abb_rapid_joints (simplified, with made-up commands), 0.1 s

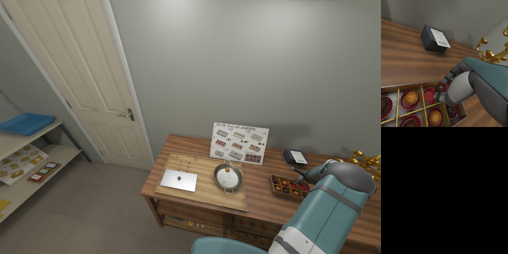R joints 39 60 82 1 10, 596 -414 89, 8 8 -99, 67 -74 0, 14, tips 15 26 124, 15 67 125, 7 44 70. Torso joints 747. Base. Camera 24 191 890, 76 16 -63, 21 -98 0
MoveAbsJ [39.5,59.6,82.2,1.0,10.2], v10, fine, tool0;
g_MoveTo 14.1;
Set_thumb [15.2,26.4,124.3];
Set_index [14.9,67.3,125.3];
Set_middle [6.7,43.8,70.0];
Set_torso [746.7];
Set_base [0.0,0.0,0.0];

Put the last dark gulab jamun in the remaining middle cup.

MoveAbsJ [39.4,61.5,81.4,-0.2,10.2], v80, fine, tool0;
g_MoveTo 0.0;
Set_thumb [15.3,29.7,123.9];
Set_index [15.3,63.6,124.9];
Set_middle [6.6,43.7,70.7];
Set_base [0.1,0.0,0.0];
